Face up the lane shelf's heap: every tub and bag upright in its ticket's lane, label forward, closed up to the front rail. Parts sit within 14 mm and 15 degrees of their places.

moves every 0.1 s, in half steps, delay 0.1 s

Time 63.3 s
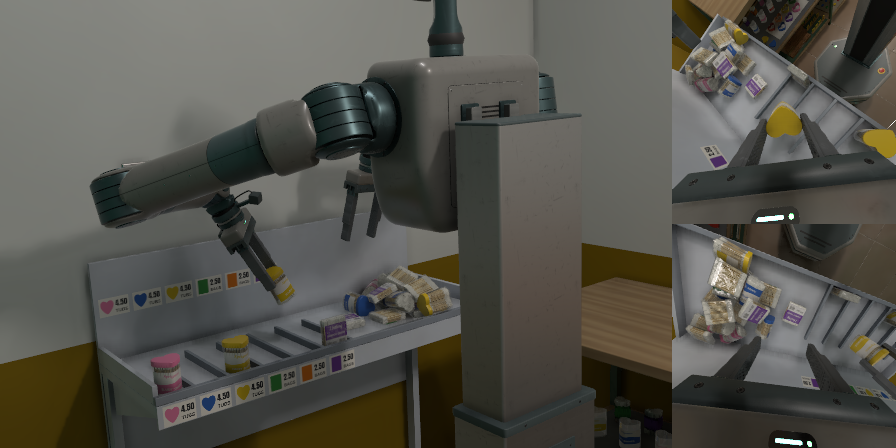C510 R507598735482598510422492438085e601526751 L451613693540590517482526405061e397541600

R519518519482584479500 L406506408503574554500
R520520522489584478500 L407504411497574551500
R520524522492584477500 L411502413492572548500
R520526522496584477500 L422502426491562541500
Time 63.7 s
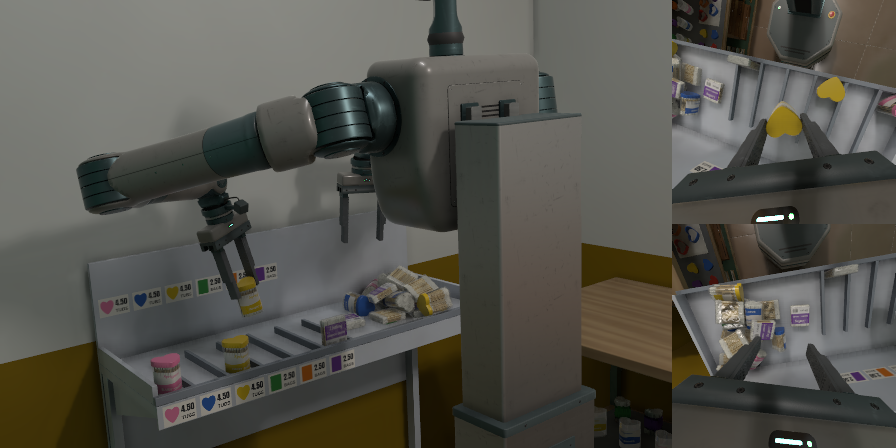C510 R510601739497600505402498480085e595527751 L436614678517598507439516422061e394535594

R520526522497584476500 L440500442492550532500
R519526519500584475500 L463500464494532519500
R518528521503584474500
R519534519505584473500
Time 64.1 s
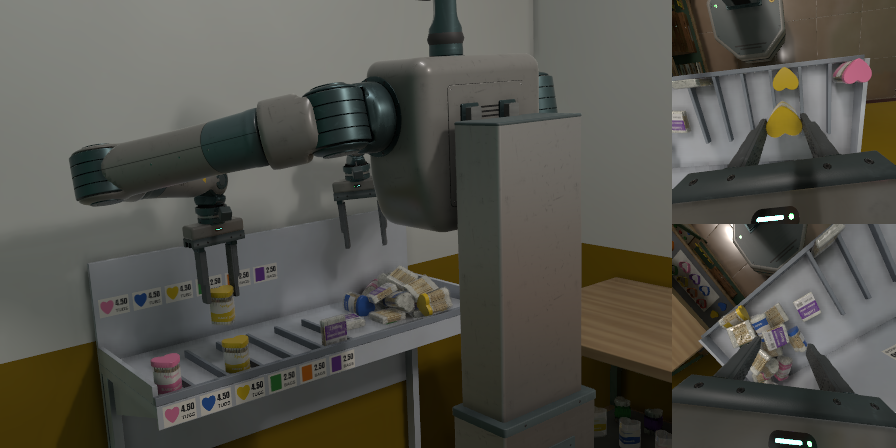C510 R513605743512599501404511526085e589530751 L427614669501600500419501441061e393532592

R520540522510582473500
R520544522515582472500
R520546522518580471500
R520546522519580469500e439524487
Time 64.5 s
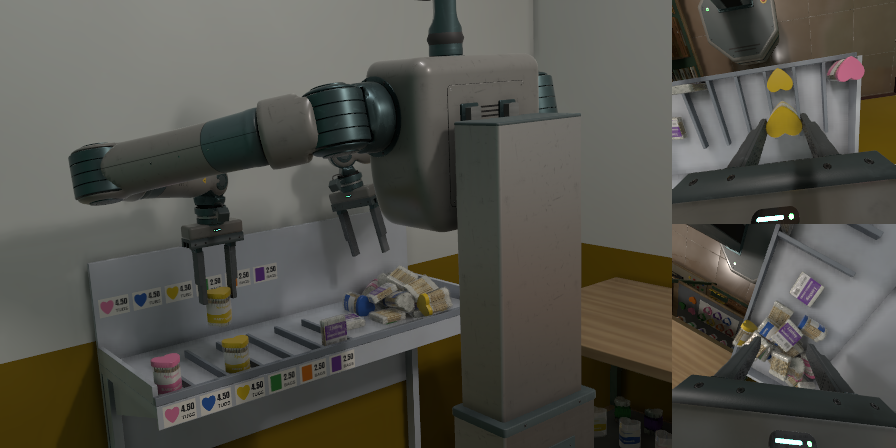C510 R516612747527596498429521567085e581534749 L426615669500600500419500442061e393532592

R519546519518576471500
R516540516516566475500
R512530511515552481500
R508518507509532487500
